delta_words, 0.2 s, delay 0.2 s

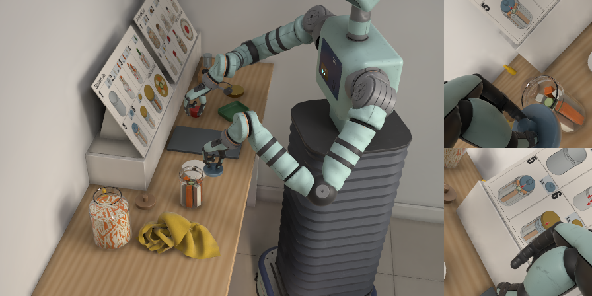R -78 1183 1715, -7 100 -2, -98 -7 -21, 12, tips 13 22 104, 12 57 106, 5 36 62. L -8 1194 1448, 0 100 0, 99 0 -16, 6, tips 13 -26 105, 13 -52 106, 6 -37 56. Base. Camera 1383, 1 61 79, 100 -2 0

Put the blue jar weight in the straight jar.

R up 15 away 116 cw 5 tipleft 2 open 1t500500500i500500500m500500500 L left 64 up 8 near 7 close 6t501494499i501505499m500500500 B500500500
